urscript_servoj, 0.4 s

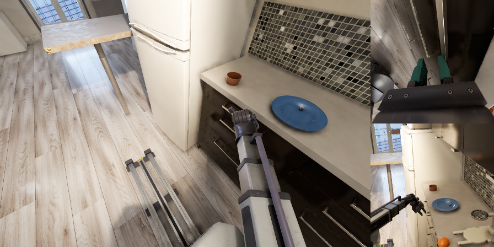R joints -50 68 68 -26 -69 145, 494 410 800, 54 0 -84, 84 0 54, 27. Torso joints 484. Base. Camera -1 234 1361, 37 53 -76, 82 -57 0
servoj([-0.8705, 0.068, 0.068, -0.4596, -1.2119, 2.5267])
rq_move(183)
set_torso([0.484])
set_base([0.000, 0.000, 0.0000])

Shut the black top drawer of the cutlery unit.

servoj([-0.8523, 0.072, 0.072, -0.4583, -1.2019, 2.5124])
rq_move(182)
